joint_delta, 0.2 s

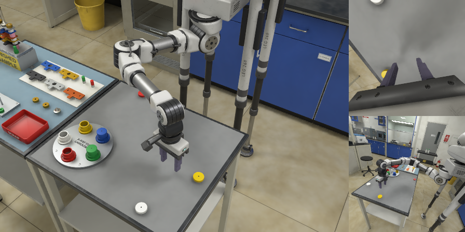R joints 28 98 -87 91 -82 93 -106, 765 171 57, 1 0 -100, -19 -98 0, 50. Torso joints 522. Base. Camera 1393 579 972, -62 -39 -69, -53 85 0

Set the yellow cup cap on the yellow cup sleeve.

R445498496499499489553500 B500500500
